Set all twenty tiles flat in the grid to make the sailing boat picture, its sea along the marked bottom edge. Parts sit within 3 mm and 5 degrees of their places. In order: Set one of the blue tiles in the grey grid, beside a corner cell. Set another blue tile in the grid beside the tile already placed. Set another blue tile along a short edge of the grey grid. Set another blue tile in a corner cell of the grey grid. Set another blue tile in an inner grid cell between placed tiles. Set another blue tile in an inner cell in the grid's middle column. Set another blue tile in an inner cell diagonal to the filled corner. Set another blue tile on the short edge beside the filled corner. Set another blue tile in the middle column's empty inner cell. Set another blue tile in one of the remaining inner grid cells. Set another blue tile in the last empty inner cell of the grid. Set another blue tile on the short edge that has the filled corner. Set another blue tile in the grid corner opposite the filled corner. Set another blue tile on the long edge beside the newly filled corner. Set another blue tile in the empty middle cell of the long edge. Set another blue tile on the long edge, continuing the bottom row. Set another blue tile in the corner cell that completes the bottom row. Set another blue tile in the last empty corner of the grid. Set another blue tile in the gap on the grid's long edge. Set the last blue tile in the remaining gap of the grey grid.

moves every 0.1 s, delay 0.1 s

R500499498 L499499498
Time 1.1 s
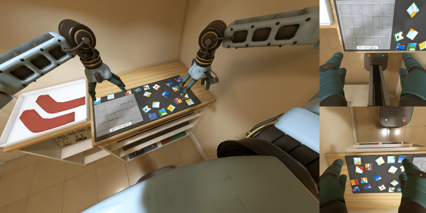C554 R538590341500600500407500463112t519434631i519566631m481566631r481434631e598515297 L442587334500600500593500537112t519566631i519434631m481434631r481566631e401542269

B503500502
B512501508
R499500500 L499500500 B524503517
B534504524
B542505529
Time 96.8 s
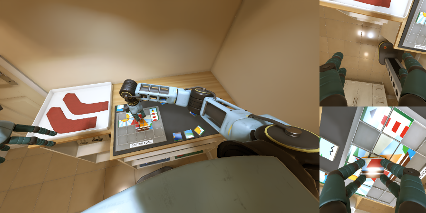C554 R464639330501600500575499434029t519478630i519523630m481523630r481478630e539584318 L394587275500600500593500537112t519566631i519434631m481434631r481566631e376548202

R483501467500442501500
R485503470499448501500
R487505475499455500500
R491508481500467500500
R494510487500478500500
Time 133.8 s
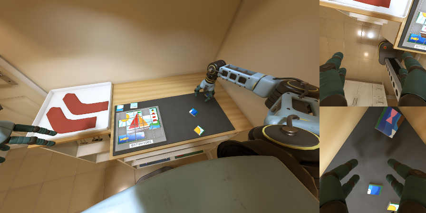C554 R578639377499600499573500432058t519463631i519537631m481537631r481463631e600565306 L394587275500600500593500537112t519566631i519434631m481434631r481566631e375548202

R551513533501535499500
R536517523501525499500
R522518513501516498500
R510513505
hold
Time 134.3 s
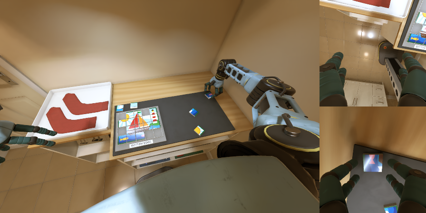C554 R593646387500600500544500410058t519463631i519537631m481537631r481463631e591570313 L394587275500600500593500537112t519566631i519434631m481434631r481566631e375548202

hold
hold
hold
hold
hold
R499499500
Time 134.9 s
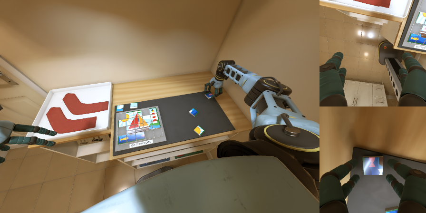C554 R593646387501600500544500410058t519463631i519537631m481537631r481463631e591570313 L394587275500600500593500537112t519566631i519434631m481434631r481566631e375548202

hold
hold
hold
R499504498500500501500t500505500i500495500m500495500r500505500
R499508498
R500510497t500505500i500495500m500495500r500505500
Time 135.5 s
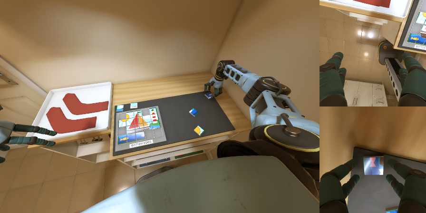C554 R593648387500600500544500410051t519467631i519534631m481534631r481466631e590571313 L394587275500600500593500537112t519566631i519434631m481434631r481566631e375548202

R500509498t500505500i500495500m500495500r500505500
R500506498t500506500i500495500m500495500r500505500
Rt500506500i500495500m500495500r500505500
R500501498t500506500i500495500m500499500r500505500
Rt500500499i500500499r500505500
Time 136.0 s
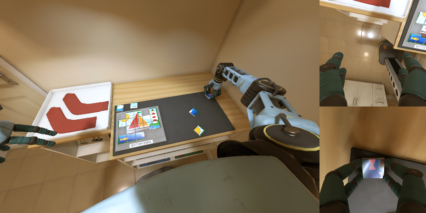C554 R593650387500600500544500410041t519472632i519529631m481529631r481472631e589572314 L394587275500600500593500537112t519566631i519434631m481434631r481566631e375548202

Rt500502499i500498499m500498499r500502499
Rt500506498i500492498m500492498r500506498
Rt500508498i500490498m500490498r500508498
Rt500507499i500491499
R500501499t500505499i500492499m500492499r500507499
R500500499t500505499i500493499m500493499r500507499
